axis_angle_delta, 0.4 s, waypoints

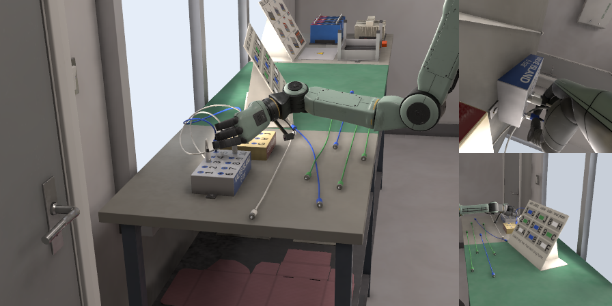R 725 24 78, 93 4 -37, -2 100 7, 0, tips 21 42 128, 24 67 131, 8 54 76, -14 52 68. Base. Camera 274 1637 673, 23 -91 -35, -97 -23 -4

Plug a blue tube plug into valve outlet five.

position: 0.0 -0.1 -1.2; thumb: 0.3 1.7 -0.8; index: 0.4 -1.8 -1.0; middle: 0.0 0.0 0.0; ring: 0.0 0.0 0.0
base: 0.0 0.0 0.0
